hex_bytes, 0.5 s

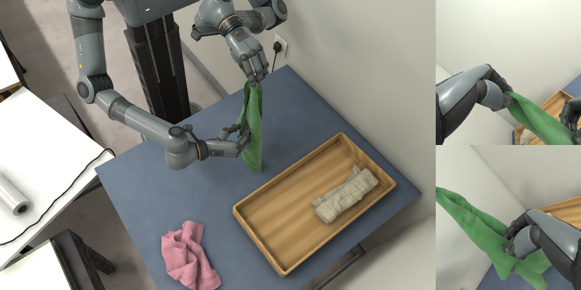R 64 882 570, 55 16 82, 83 0 -56, 5, tips 17 37 123, 24 58 124, 6 58 124, -13 52 121. L 86 684 597, 38 82 -42, -36 55 75, 0, tips 17 -40 124, 24 -52 125, 6 -49 125, -13 -48 121. Base. Camera 1938, -1 87 50, 100 1 0

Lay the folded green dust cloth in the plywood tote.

7CB80A823800800800F3A800800800800800800800800800800800800800800800800800800FFB800800800800800800800800800800800800800800800
